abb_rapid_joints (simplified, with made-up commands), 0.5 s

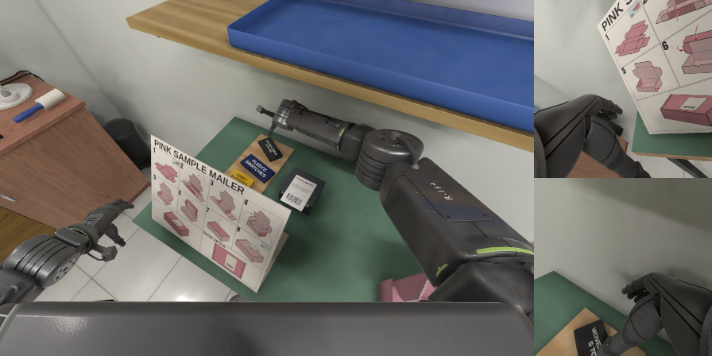R joints 71 7 -92 47 39 -44 95, 719 -25 900, 19 34 -92, 91 -41 4, 78, tips 13 -6 104, 18 85 106, 4 85 106, -10 85 102, -23 84 88. L joints -59 49 30 136 25 -41 37, 329 383 906, 17 2 -99, -98 -8 -17, 81, tips 13 11 103, 18 -89 104, 3 -90 105, -10 -90 102, -23 -86 87. Torso joints 780. Base. Head 0 56. Camera 124 2 1438, 55 0 -83, 0 -100 0
T_ROB_R: MoveAbsJ [71.2,7.3,-92.2,46.9,39.0,-44.1,94.9], v10, fine, tool0;
T_ROB_R: g_MoveTo 78.5;
T_ROB_R: Set_thumb [12.5,-6.0,104.5];
T_ROB_R: Set_index [17.8,85.1,105.6];
T_ROB_R: Set_middle [3.8,85.2,105.7];
T_ROB_R: Set_ring [-10.4,84.9,102.1];
T_ROB_R: Set_little [-23.4,84.3,87.8];
T_ROB_L: MoveAbsJ [-58.6,49.3,30.4,136.0,25.0,-41.4,36.8], v10, fine, tool0;
T_ROB_L: g_MoveTo 80.6;
T_ROB_L: Set_thumb [12.8,10.8,103.1];
T_ROB_L: Set_index [17.6,-89.2,103.9];
T_ROB_L: Set_middle [3.0,-90.0,105.0];
T_ROB_L: Set_ring [-10.5,-90.1,102.0];
T_ROB_L: Set_little [-22.8,-85.6,86.9];
Set_torso [780.0];
Set_base [0.0,0.0,0.0];
Set_head [0.1,56.2];

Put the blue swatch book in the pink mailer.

T_ROB_R: MoveAbsJ [67.2,5.4,-93.7,62.7,27.8,-68.3,119.1], v150, fine, tool0;
T_ROB_R: g_MoveTo 78.4;
T_ROB_R: Set_index [17.8,85.1,105.8];
T_ROB_R: Set_middle [3.8,85.3,105.7];
T_ROB_R: Set_ring [-10.4,84.2,102.0];
T_ROB_R: Set_little [-23.3,84.4,87.9];
T_ROB_L: MoveAbsJ [-58.7,49.4,30.5,136.0,25.1,-41.4,36.8], v10, fine, tool0;
T_ROB_L: Set_thumb [12.9,11.0,103.0];
T_ROB_L: Set_index [17.5,-88.8,104.4];
T_ROB_L: Set_middle [3.0,-90.1,105.0];
T_ROB_L: Set_little [-23.4,-87.8,85.7];
Set_base [-0.1,0.0,0.0];
